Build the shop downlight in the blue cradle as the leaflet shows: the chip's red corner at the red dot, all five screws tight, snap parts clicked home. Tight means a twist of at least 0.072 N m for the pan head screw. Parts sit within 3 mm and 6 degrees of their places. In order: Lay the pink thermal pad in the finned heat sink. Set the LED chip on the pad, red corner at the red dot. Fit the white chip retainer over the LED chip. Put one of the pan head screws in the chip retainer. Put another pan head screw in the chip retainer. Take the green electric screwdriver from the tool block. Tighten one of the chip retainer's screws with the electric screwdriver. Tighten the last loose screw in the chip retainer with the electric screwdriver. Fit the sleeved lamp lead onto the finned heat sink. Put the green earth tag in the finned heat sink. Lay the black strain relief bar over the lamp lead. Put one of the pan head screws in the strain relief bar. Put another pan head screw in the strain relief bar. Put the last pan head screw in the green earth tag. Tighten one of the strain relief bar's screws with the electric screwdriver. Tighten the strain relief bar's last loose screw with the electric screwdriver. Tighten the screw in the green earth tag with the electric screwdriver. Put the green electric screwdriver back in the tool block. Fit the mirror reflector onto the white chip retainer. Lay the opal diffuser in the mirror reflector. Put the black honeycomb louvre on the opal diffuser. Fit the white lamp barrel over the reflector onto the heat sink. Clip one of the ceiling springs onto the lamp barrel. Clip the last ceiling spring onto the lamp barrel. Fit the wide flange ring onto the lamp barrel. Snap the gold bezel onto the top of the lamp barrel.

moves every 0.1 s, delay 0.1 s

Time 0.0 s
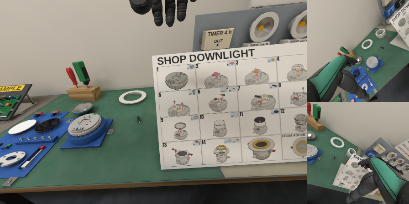C531 R502495290500600499519501598096t515488623i521606624m504606625r487607622l472604602e572482246 L416495287499600499481499402096t515512623i521394624m504394625r487393622l472396602e379505212 E512507

hold
R500496498 L500496499e498500503
R499488497501500500500e498494502 L500488497501500500500e494496506
R499478496e497487503 L499479496e492487507
R499472496501500500500e496480501 L499472495e493478504
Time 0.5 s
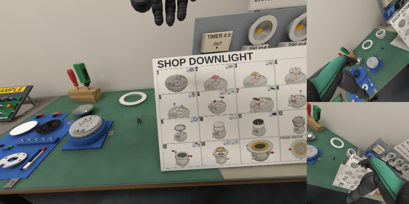C530 R502495291500600500519500598096t515488623i521606624m504606625r487607622l472604602e572484248 L416495289500600500481500402096t515512623i521394624m504394625r487393622l472396602e378507216 E512507

R500470497e496477497 L499471497e495473502
R500474499e497478497 L500474499500500500500e496473500
R501477501e498478496 L501477501e496475499
R500480502e499479496 L501479502e496476499
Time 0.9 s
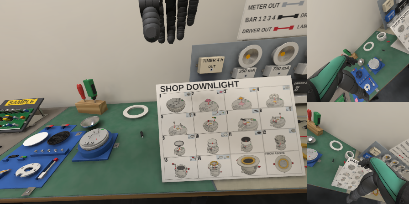C526 R504498297500600501520499598096t515488623i521606624m504606625r487607622l472604602e572490254 L417498295500600500480500402096t515512623i521394624m504394625r487393622l472396602e378511224 E512507

R501481502e500480496 L500480502e496476499
R501482502e500480497 L501481502e496476499
R501486503499500500500e501482498 L501486503e495480500
R501494504e501489500 L501494504499500500500e495488503
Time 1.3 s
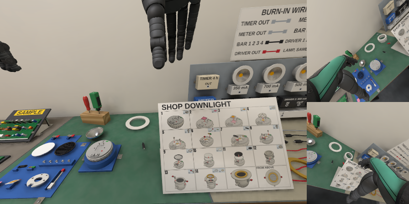C523 R505503304500600500520500598096t515488623i521606624m504606625r487607622l472604602e573495259 L419503302500600500480500402096t515512623i521394624m504394625r487393622l472396602e378514230 E512507

Re501498502 Le497497504
hold
hold
R500498499
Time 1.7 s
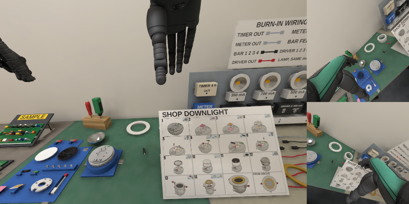C522 R506507307500600499520501598096t515488623i521606624m504606625r487607622l472604602e574497261 L420507306500600499480499402096t515512623i521394624m504394625r487393622l472396602e377516234 E512507

L500498498
B500501500
B499505502
B499513505
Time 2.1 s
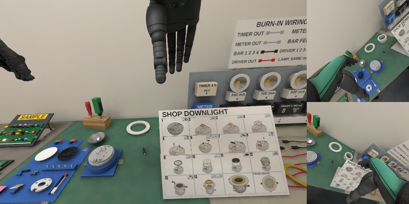C521 R506507307500600499520500598096t515488623i521606624m504606625r487607622l472604602e574497261 L420506306499600499480499402096t515512623i521394624m504394625r487393622l472396602e376516234 E512507

B498522508
B497530511
B496537515
B496543517
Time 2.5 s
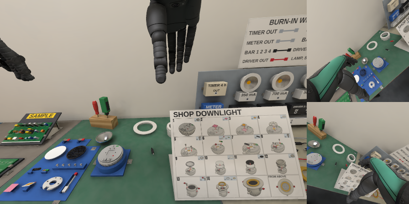C522 R506507307500600499520501598096t515488623i521606624m504606625r487607622l472604602e576497260 L420506306499600499480499402096t515512623i521394624m504394625r487393622l472396602e379516234 E512507

B495548519
B494552520
B494555521
B494557522
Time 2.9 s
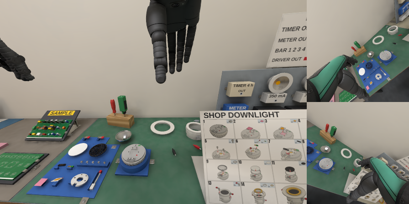C522 R506507307500600499520501598096t515488623i521606624m504606625r487607622l472604602e577497260 L420506306499600499480499402096t515512623i521394624m504394625r487393622l472396602e380516234 E512507

B494557522
B494556522
B494553520
B494549519
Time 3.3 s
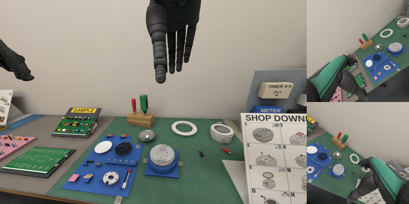C522 R506507307501600499520501598096t515488623i521606624m504606625r487607622l472604602e578496260 L420507306500600499480499402096t515512623i521394624m504394625r487393622l472396602e380516234 E512507

B495543517
B497537515
B498530512
B498522508
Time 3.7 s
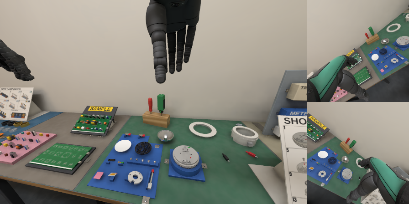C521 R506507307501600499520500598096t515488623i521606624m504606625r487607622l472604602e577497261 L420507306500600499480499402096t515512623i521394624m504394625r487393622l472396602e379516234 E512507

B498513505
hold
hold
hold
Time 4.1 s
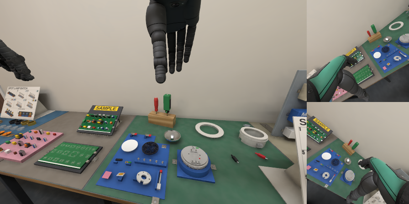C521 R506507307501600500520500598096t515488623i521606624m504606625r487607622l472604602e574496261 L420506306500600499480499402096t515512623i521394624m504394625r487393622l472396602e377516234 E512507

hold
hold
hold
hold
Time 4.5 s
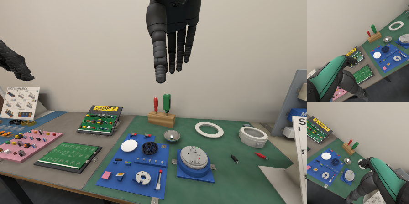C522 R506507307500600499520500598096t515488623i521606624m504606625r487607622l472604602e574496261 L420507306500600499480499402096t515512623i521394624m504394625r487393622l472396602e377516233 E512507

hold
hold
hold
hold
E496512
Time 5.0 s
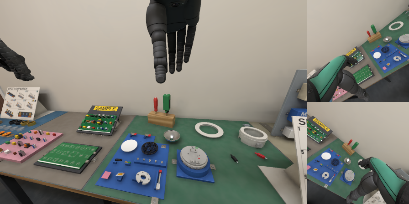C522 R506507307500600499520500598096t515488623i521606624m504606625r487607622l472604602e574496261 L420506306500600499480499402096t515512623i521394624m504394625r487393622l472396602e377516234 E512507

E488539
E477572
E470598
E467604
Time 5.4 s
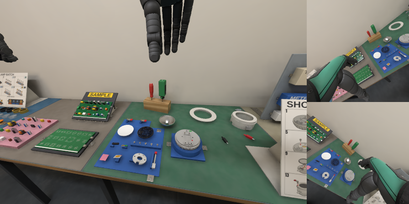C534 R501502308500600499514500599096t515488623i521606624m504606625r487607622l472604602e572492267 L415502301500600499486499401096t515512623i521394624m504394625r487393622l472396602e377511226 E508520

E473587
E483555
hold
hold
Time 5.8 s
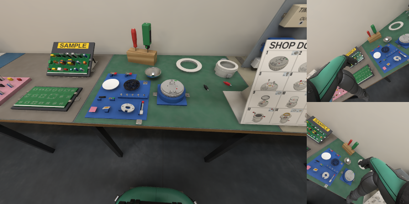C551 R494497311500600500505500600096t515488623i521606624m504606625r487607622l472604602e568486275 L409496296500600499495499400096t515512623i521394624m504394625r487393622l472396602e377505218 E503536

hold
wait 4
R499500499500500501500
R498502498498499503500
R496503497497498506500e507501499
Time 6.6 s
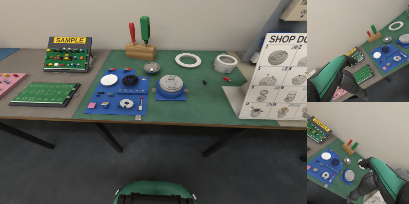C552 R493496311500600499505501600096t515488623i521606624m504606625r487607622l472604602e568486276 L409496296500600499495499400096t515512623i521394624m504394625r487393622l472396602e378505218 E503537

R494505495495498510500e511501498
R491505491493497513500e514501497
R490506488490497516500e517504498
R488504485488497519500e520505497
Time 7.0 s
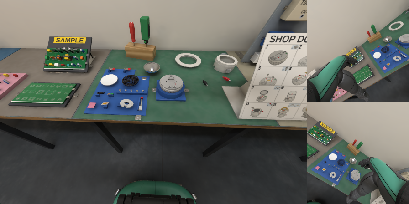C552 R490499308485599491500509600096t515488623i521606624m504606625r487607622l472604602e574487275 L409496296500600499495499400096t515512623i521394624m504394625r487393622l472396602e378505218 E503537

R487503481485498523500e523507497
R486499477482499526500e526508495
R486495473479500529500e528509494
R487488470475502532500e530511492
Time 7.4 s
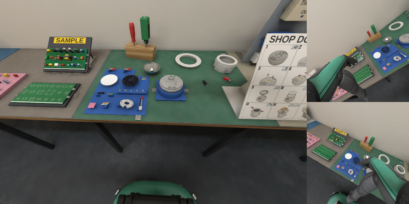C552 R484499300460588473493526596096t515488623i521606624m504606625r487607622l472604602e581489274 L409496296500600499495499400096t515512623i521394624m504394625r487393622l472396602e378505218 E503537

R489480469470504534500e532512490
R493472471465506536500e533514488
R499463475461508537500e534516486
R506457482456510538500e534518484
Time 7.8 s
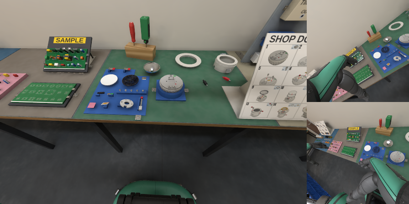C552 R478491287426545450479556580096t515488623i521606624m504606625r487607622l472604602e593493270 L409496296500600499495499400096t515512623i521394624m504394625r487393622l472396602e378505218 E503537

R514452492452512538500e534520482
R523450505448514538500e533520479
R533452519445515538500e532522477
R543460534442517539500e530522474
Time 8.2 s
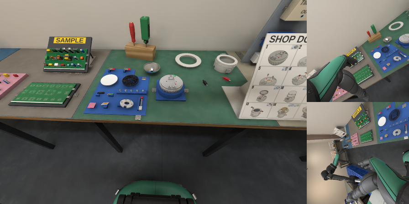C552 R483466285415460466449579535096t515488623i521606624m504606625r487607622l472604602e610503261 L409496296500600499495499400096t515512623i521394624m504394625r487393622l472396602e377505218 E503537

R552472547439517539500e528525474
R559488558437518539500e524523474
R565504566436518539500
R569520568436519539500
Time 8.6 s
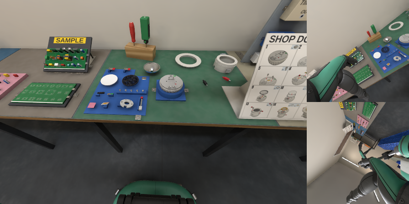C552 R506456308450423540415552493096t515488623i521606624m504606625r487607622l472604602e619511250 L409496296500600499495499400096t515512623i521394624m504394625r487393622l472396602e377505218 E503537

R570535566437519540500
R570545561439520541500
R567553555441521541500e504504491
R563557545444523542500e501498495
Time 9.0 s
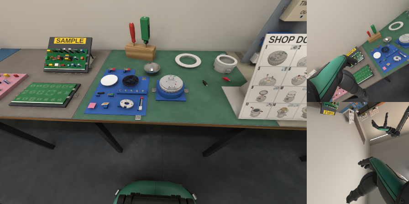C552 R532469333496464593400498495096t515488623i521606624m504606625r487607622l472604602e623516245 L409496296500600499495499400096t515512623i521394624m504394625r487393622l472396602e377505218 E503537

R556556533448524541500e500497499
R549554522452525540500e497495504
R542550512456526538500e497493504
R535544504461527534500e495490506
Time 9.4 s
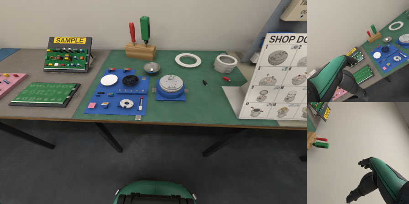C552 R556495347526542587420458544096t515488623i521606624m504606625r487607622l472604602e623515244 L409496296500600499495499400096t515512623i521394624m504394625r487393622l472396602e378505218 E503537

R529537497465527530500e495491507
R523531491468526527500e495492507
R517526488472524523500e495493507
R513521487476521519500e496494505
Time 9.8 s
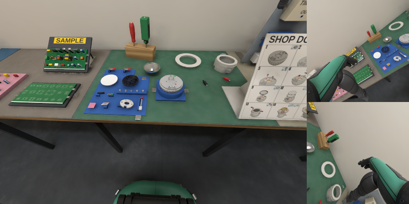C552 R569513345520588543464466587096t515488623i521606624m504606625r487607622l472604602e621512246 L409496296500600499495499400096t515512623i521394624m504394625r487393622l472396602e378505218 E503537

R510516487479518515500e496493504
R508511487483516512500
R506507489486513509500
R504505491490510506500
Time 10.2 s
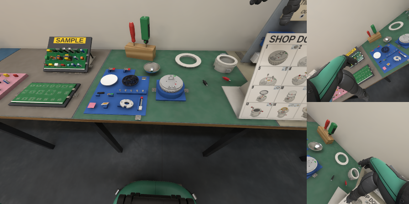C552 R573521338506599511494489599096t515488623i521606624m504606625r487607622l472604602e620510248 L409496296500600499495499400096t515512623i521394624m504394625r487393622l472396602e378505218 E503537

R502503494493506503500
R501501497
hold
R501500500500500500500
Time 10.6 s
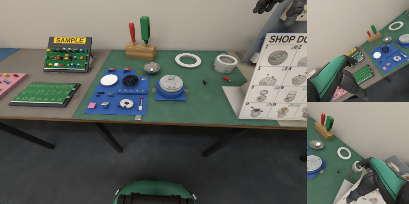C552 R574523335500600500505500600096t515488623i521606624m504606625r487607622l472604602e619509249 L409496296500600499495499400096t515512623i521394624m504394625r487393622l472396602e378505218 E503537

hold
R500500500
hold
L499501500
L498502501500501500500
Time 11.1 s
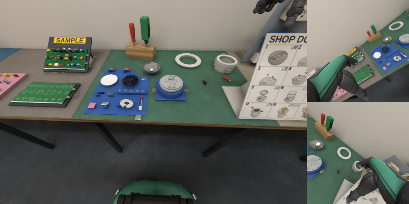C552 R574523335500600500505500600096t515488623i521606624m504606625r487607622l472604602e619509249 L409496296500600499495499400096t515512623i521394624m504394625r487393622l472396602e378505218 E503537

L496505503500502499500e499504500
L495509504499502498500e498506499
L493512506499503498500e497508499
L492515508500505498500e496511500
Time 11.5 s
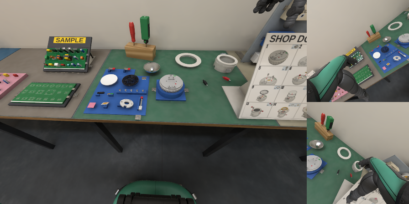C552 R574522335500600500505500600096t515488623i521606624m504606625r487607622l472604602e619509249 L407498297501600499493499400096t515512623i521394624m504394625r487393622l472396602e377506218 E503537

L492518509500506497500e495514501
L493522511499507497500e495515502
L494525513499508497500e495516504
L496528515499509497500e495518505
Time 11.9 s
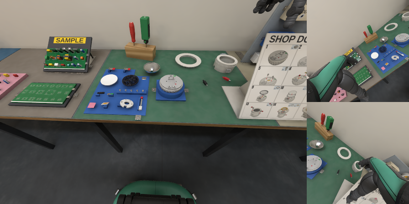C552 R574522335500600500505500600096t515488623i521606624m504606625r487607622l472604602e619509249 L404506301505600497484498401096t515512623i521394624m504394625r487393622l472396602e375513219 E503537

L499530517500511496500
L502532518500512496500e495519509
L506533519501513497500e496518511
L511534519501514498500e497517512
